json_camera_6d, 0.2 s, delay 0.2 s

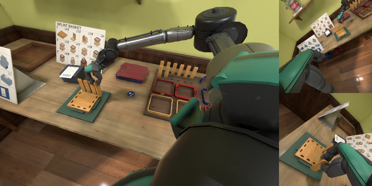R -218 -49 586, -6 68 73, -96 -24 15, 3, tips 15 38 124, 23 56 125, 6 55 125, -10 42 56, -22 42 51. L -564 150 -68, -5 69 73, -9 72 -69, 96, tips 15 12 123, 21 -106 124, 4 -106 125, -13 -107 122, -28 -104 102. Base. Head -44 45. Camera 564, 4 -68 -73
{"right": {"position": [-0.218, -0.049, 0.586], "rotation": [-0.277, 0.692, -0.667, -0.959, -0.241, 0.149], "gripper": 0.003, "thumb": [0.015, 0.038, 0.124], "index": [0.023, 0.056, 0.125], "middle": [0.006, 0.055, 0.125], "ring": [-0.010, 0.042, 0.056], "little": [-0.022, 0.042, 0.051]}, "left": {"position": [-0.564, 0.150, -0.068], "rotation": [0.995, 0.099, -0.023, -0.088, 0.722, -0.687], "gripper": 0.096, "thumb": [0.015, 0.012, 0.123], "index": [0.021, -0.106, 0.124], "middle": [0.004, -0.106, 0.125], "ring": [-0.013, -0.107, 0.122], "little": [-0.028, -0.104, 0.102]}, "base": [0.000, 0.000, 0.000], "head": [-0.765, 0.778]}

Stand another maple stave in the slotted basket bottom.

{"right": {"position": [-0.250, -0.045, 0.609], "rotation": [-0.260, 0.695, -0.671, -0.964, -0.230, 0.136], "gripper": 0.000, "thumb": [0.016, 0.053, 0.118], "index": [0.022, 0.048, 0.123], "middle": [0.006, 0.048, 0.122], "ring": [-0.011, 0.043, 0.056], "little": [-0.021, 0.042, 0.051]}, "left": {"position": [-0.563, 0.150, -0.068], "rotation": [0.995, 0.099, -0.024, -0.088, 0.722, -0.687], "gripper": 0.096, "thumb": [0.015, 0.012, 0.123], "index": [0.021, -0.106, 0.124], "middle": [0.004, -0.106, 0.125], "ring": [-0.013, -0.107, 0.122], "little": [-0.028, -0.104, 0.102]}, "base": [0.000, 0.000, 0.000], "head": [-0.765, 0.778]}
